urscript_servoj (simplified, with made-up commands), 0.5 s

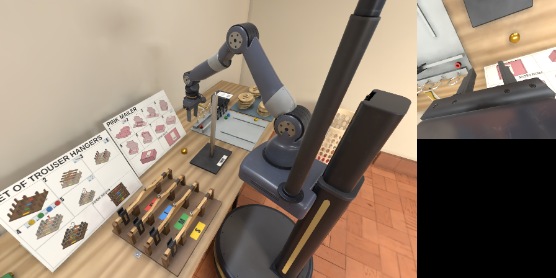R joints -6 51 74 0 54 -10, 580 50 170, 0 0 -100, -27 96 0, 53. Torso joints 544. Base. Camera -172 708 776, 55 -58 -60, -71 -71 4
servoj([-0.0972, 0.8871, 1.2987, -0.0043, 0.9508, -0.1776])
rq_move(132)
set_torso([0.544])
set_base([0.000, 0.000, 0.0000])

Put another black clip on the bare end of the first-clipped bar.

servoj([0.1756, 1.0044, 1.1077, -0.0026, 1.0232, -0.4518])
rq_move(155)
